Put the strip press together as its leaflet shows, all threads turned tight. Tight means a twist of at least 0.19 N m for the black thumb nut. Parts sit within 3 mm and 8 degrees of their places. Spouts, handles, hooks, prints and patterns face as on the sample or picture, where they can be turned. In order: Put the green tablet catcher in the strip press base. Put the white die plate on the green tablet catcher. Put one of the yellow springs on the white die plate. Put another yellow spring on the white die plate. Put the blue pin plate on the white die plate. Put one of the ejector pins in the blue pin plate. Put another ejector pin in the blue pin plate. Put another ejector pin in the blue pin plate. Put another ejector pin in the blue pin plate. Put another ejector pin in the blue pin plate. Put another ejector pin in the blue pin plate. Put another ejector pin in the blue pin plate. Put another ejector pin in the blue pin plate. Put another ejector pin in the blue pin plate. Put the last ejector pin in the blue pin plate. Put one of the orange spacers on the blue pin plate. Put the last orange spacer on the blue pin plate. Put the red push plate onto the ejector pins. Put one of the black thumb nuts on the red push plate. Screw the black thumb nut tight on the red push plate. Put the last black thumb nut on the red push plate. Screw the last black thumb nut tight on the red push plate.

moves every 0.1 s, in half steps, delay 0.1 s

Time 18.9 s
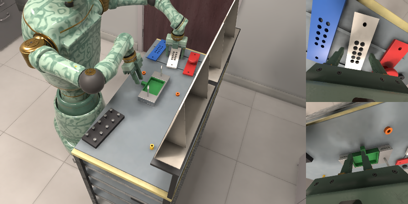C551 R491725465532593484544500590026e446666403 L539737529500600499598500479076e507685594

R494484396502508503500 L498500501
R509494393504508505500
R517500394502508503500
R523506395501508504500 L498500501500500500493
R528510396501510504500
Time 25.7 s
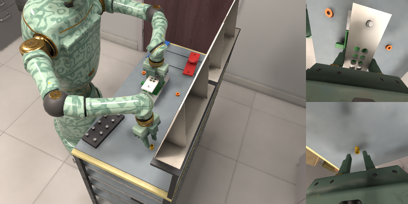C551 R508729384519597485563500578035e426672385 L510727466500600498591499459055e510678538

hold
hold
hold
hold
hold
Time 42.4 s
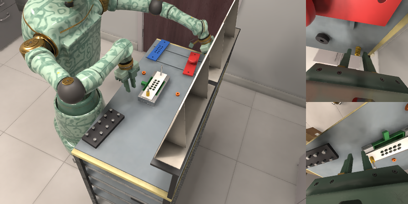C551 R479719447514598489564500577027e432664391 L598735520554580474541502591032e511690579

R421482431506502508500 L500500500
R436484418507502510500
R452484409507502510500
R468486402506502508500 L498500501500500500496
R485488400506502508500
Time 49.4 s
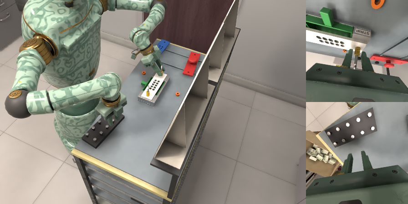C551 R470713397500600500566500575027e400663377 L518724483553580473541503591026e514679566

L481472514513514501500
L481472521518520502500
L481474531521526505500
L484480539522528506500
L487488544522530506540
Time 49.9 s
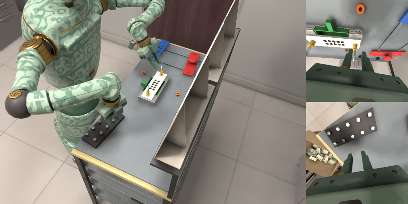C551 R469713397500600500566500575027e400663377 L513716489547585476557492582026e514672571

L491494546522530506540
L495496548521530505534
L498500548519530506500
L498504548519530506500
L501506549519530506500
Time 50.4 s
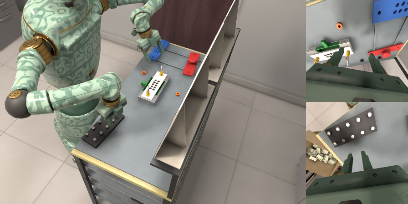C551 R469713397500600500566500575027e400663377 L511715502537591481578481559075e512672583

L502508548517532507500
L502510548517532507500
L502512548517532507500e487518539
L504512546516532508500
L504512546514532509500
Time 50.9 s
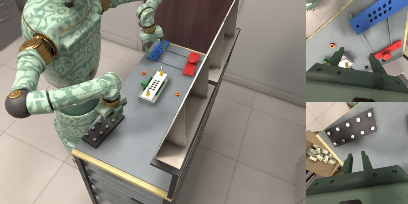C551 R469713397500600500566500575027e400663377 L512718515526595486593479530075e508676594

L504512546513532508500
L504514546513534508500
L504516544513534511500
L506516543511534509500
L506518545511534509500
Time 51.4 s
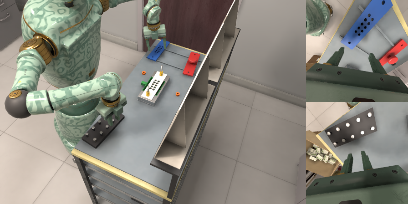C551 R469713397500600500566500575027e400663377 L514722527515599491599485497075e503679604

L506518545510534510500
L506520543508534511500
L507520540508532511500
L505520534507528510500
L502518526505524506500
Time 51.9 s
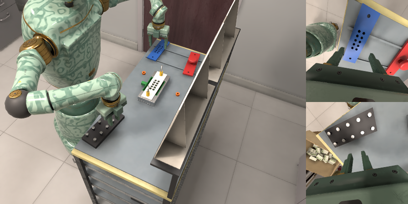C551 R469713398500600500566500575027e400663377 L516728538504600497594496466075e498681611

L500514517504516505500
L501510509502510503500
hold
hold
hold
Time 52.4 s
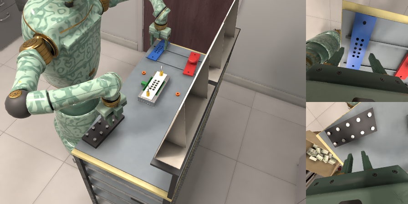C551 R470713397500600500566500575027e400663377 L516731542500600499589499455075e497682612

L501514504
L503528508502500499500
L505532506
L501528502
L498522501
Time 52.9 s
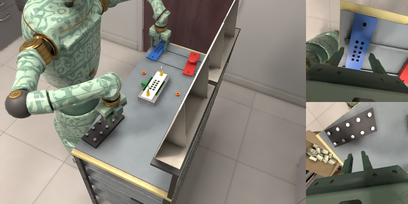C551 R470713398500600500566500575027e400663377 L517736542500600499589499455075e497685612

L498514501
L500506500
hold
hold
L498500501500500500474
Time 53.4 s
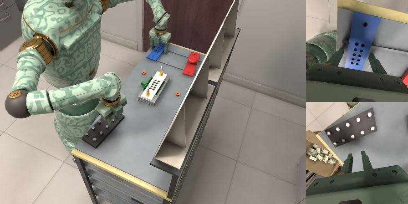C551 R469713397500600500566500575027e400663377 L517739542500600499589499455075e496686612

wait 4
L500498500500500500493
hold
hold
hold
L498488497
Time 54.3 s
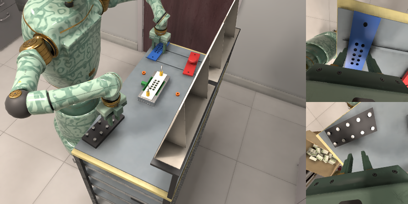C551 R469713397500600500566500575027e400663377 L517739542500600499589499455055e496686612

L496476488
L490466463
L486460436
L482454417
L480448408497498500500
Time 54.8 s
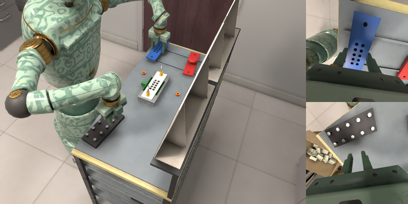C551 R469713398500600500566500575027e400663377 L515731533500600499589500455055e504683601

L478446405
L477448403
L478450402500498500500
L478452402
L478456402
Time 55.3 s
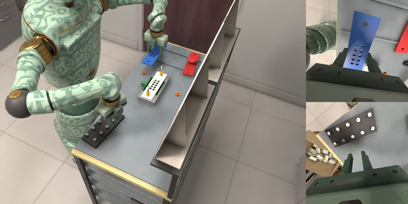C551 R470713397500600500566500575027e400663377 L509718507500600499590500457055e513673575

L477460400497498500500
L476466399e498480402
L477476400
L480490411
L484502427
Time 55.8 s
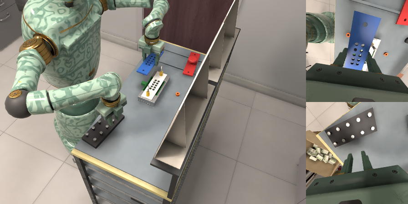C551 R469713397500600500566500575027e400663377 L503709480500600499591500458055e512666548

L489510451
L492512471
L496508488
hold
hold
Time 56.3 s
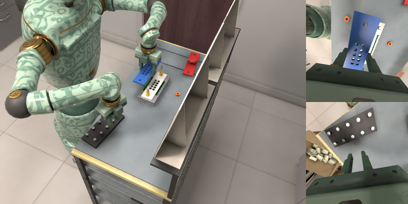C551 R470713397500600500566500575027e400663377 L501712470500600498591500458055e511668541

hold
hold
hold
L501498502
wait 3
L512498496500498500500
L527500490
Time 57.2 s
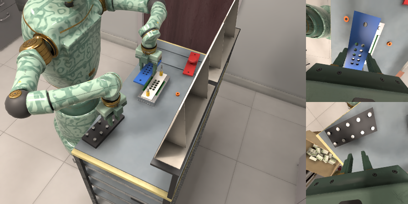C551 R469713397500600500566500575027e400663377 L502711470500600498591500458055e511668541

L534502485
L534502485
L526502488
L515504494500498500500
L508506497
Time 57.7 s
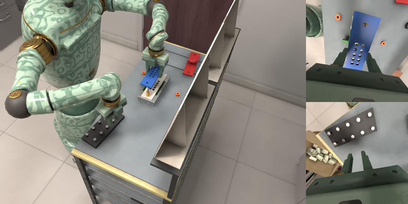C551 R469713397500600500566500575027e400663377 L510712466499600498591500459055e510669538

L502508499
L498508501
L498510501
L498512501
L498514501
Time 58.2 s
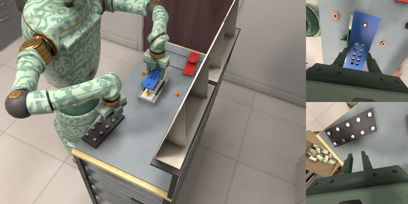C551 R469713397500600500566500575027e400663377 L510715466499600499591500459055e510671538

hold
L498502501
hold
hold
L500500500
L500502500500502500500
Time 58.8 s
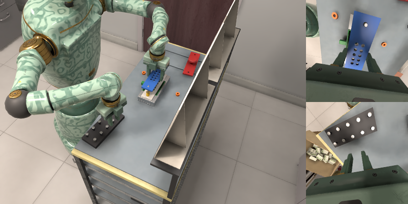C551 R469713397500600500566500575027e400663377 L510717466499600499591500459055e510672538

L497504500
L497504500
L498506501
L498508501
L498508501
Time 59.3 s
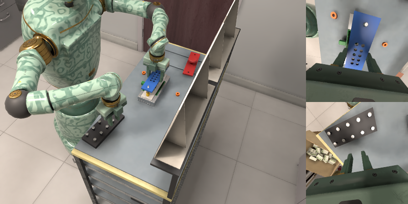C551 R469713397500600500566500575027e400663377 L510719466499600498591500458055e510674538

L498512501
L500514503
L500514503e498514494
L500512503
L498508501
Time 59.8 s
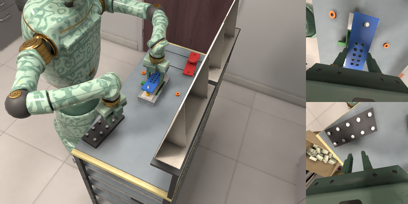C551 R469713397500600500566500575027e400663377 L510722466499600498591500458055e510677538

L498510501
L498510501
L498508501
L498508501
L498508501498500501510
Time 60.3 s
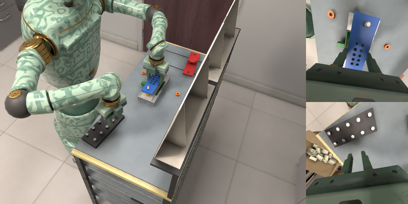C551 R469713397500600500566500575027e400663377 L510724466500600499591500459055e510678538

hold
hold
hold
hold
hold
R500498507500506500500 L501484502
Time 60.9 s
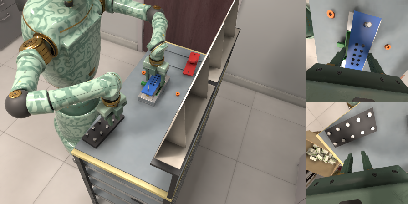C551 R469713397500600500566500575027e400663377 L510725466499600499591500459065e510679538

R499500516500514500500 L503470508
R500506524500524500500 L509466533
R501516529500534500497 L517470562
R501522532500538500500 L527474589
R502524530500538500500 L531478601
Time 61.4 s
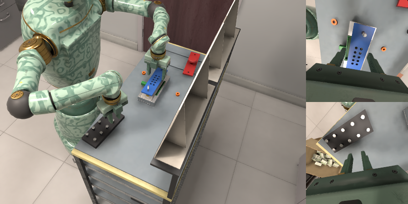C551 R470715403500600500580500560024e402665377 L513718475500600498591500459065e513673550

R502524530500536500500 L530482607
R501524529500536500500 L533486610e503502604
R501524529500538500500 L534488611e497506601
R501524529502538499500 L533490610
R500524527502538499500 L533492610501502502500
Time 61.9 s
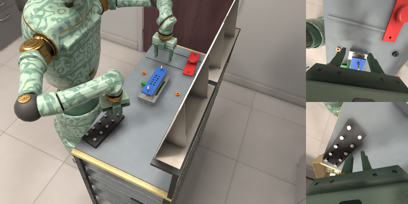C551 R471722411500600500596501528024e406669377 L522714504500600498591499459065e513673577

R500524527500536500500 L533492610
R500520527500532500500 L533494610
R500514524500526500500 L531498608
R500506517500518500500 L528498593
R500502510500512500500 L525498578500498500500
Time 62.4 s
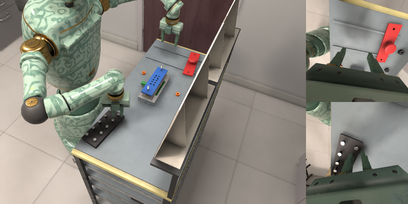C551 R471728417500600500600500499024e410673378 L531713532500600498591500458065e505674600

L515498555
R498500501 L509498536
hold
L501500504
hold
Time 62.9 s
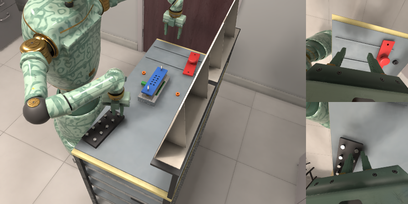C551 R471728418500600500600500496024e410673378 L534712543500600498591499459065e502675606

hold
R500508503
R500516503
R498520501
R498518501
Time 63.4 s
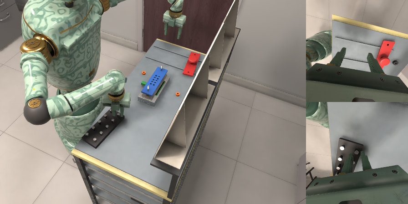C551 R471731418500600500600500496024e410675378 L534713543500600498591500459065e502675606

R498512501
R500508500
hold
hold
R498498501500500500486
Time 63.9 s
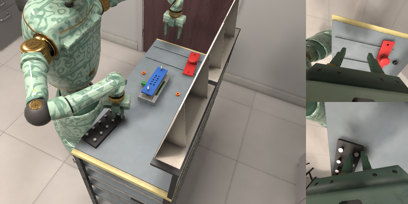C551 R471733418500600500600500496024e410676378 L534712543500600498591500459065e502675606

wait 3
R500500500500500500497
hold
hold
R497484500
R500470503
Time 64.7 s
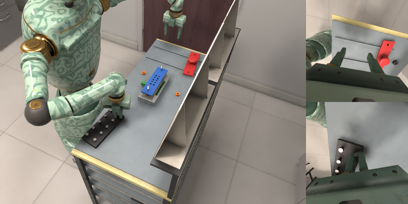C551 R471732418500600500600500496012e410675378 L534713543500600498591500459065e502675606

R512466516500502500500
R526466536500504500500
R541460554500506500500
R554454567500506500500
R557452575500508500500
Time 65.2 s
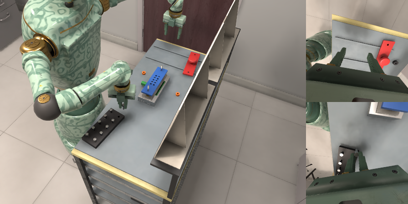C551 R479722429499600500600501492012e423670384 L534712543500600498591500459065e502675606

R558452577500508500500
R559454578499506498500e577480558
R562458579500506497500
R563466580502508499500
R564472582500508500500
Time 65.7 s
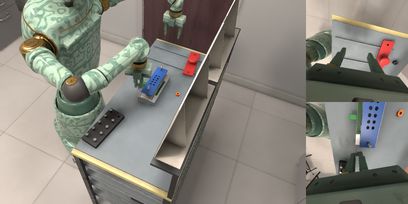C551 R496710451499600500599501485012e444664401 L534712543500600498591500459065e502674606

R564484582499506498500
R561498581500506497500
R551516567500506497500
R541528550500506497500
R527528530
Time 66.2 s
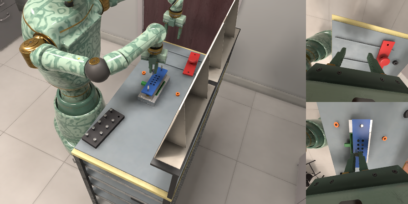C551 R510711470499600500598501479012e457663422 L534713543500600498591500459065e502674606

R515522517
R505512506
hold
hold
R500498500500502500500
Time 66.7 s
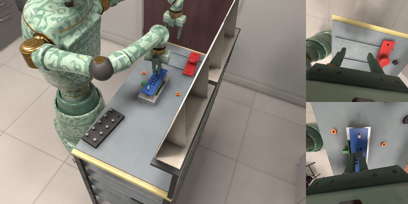C551 R512714473500600500598500479012e458665424 L534712543500600498591500459065e502674606

hold
R499498498500500500500
R497500500
R497502502502500499500
R497502502
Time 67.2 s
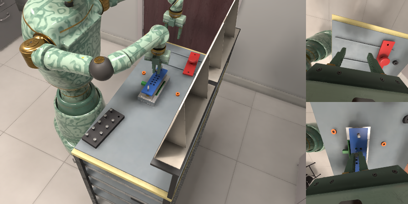C551 R512714473500600500598500478012e458666424 L534713543500600498591500459065e502674606

R498504501
R498506501e502514499
R498508501e502514499
R498510501
R498510501
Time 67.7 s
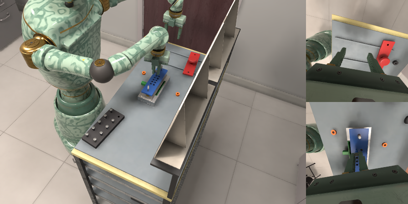C551 R512717473500600501598500478012e459668423 L534713543500600498591500459065e502675606

R497510500
R499510498
R500510500
R498510501
R498510501
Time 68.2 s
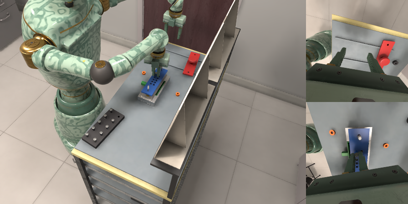C551 R512720473500600500598500478012e459670423 L534713543500600498591500459065e502675606

R499510498
R500508500500500500507
R498504501
hold
hold
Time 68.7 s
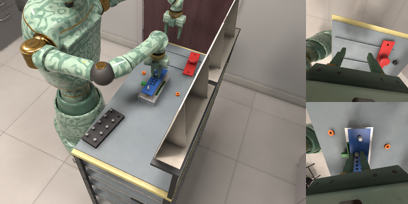C551 R512722473500600500598500478019e459671423 L534712543500600498591500459065e502675606

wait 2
R499486498
R493474493
R474472477500496500500
R453476460500494500505
R437484444500494500500
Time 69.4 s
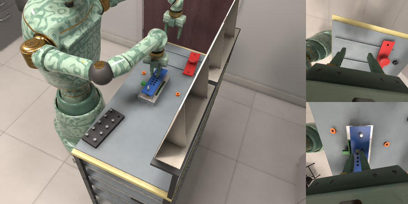C551 R509717470501600500598499480022e455668417 L534713543500600498591500459065e502675606

R428492434500494500500
R424498429501494502500
R422504430500494503500e435508424
R424508432500494503500e432514430
R424512432498492501500
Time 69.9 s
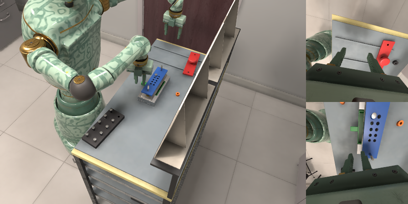C551 R490716452501600501599499485024e439669395 L534712543500600498591500459065e502674606

R425518431500492503500
R425522431500494503500
R428526434500494503500
R431530439498494501500
R441530449498494501500
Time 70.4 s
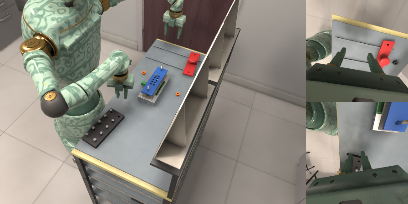C551 R470722433500600500600500492024e416672381 L534712543500600498591500459065e502675606

R453526460
R470520472500498503500
R481514484501498502500
R490508493500498500500
hold
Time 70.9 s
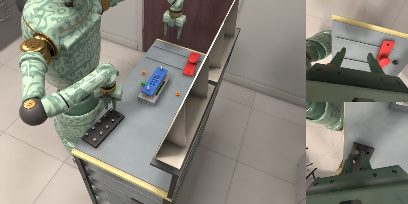C551 R461728425500600501600500495024e406674377 L534713543500600498591500459065e502675606

hold
hold
hold
R502508499
R503516498
R503520498
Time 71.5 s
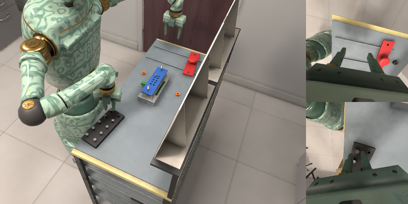C551 R461729425500600500600500495024e406675377 L534712543500600498591500459065e502674606

R500518500
R498512501
R498508501
hold
hold
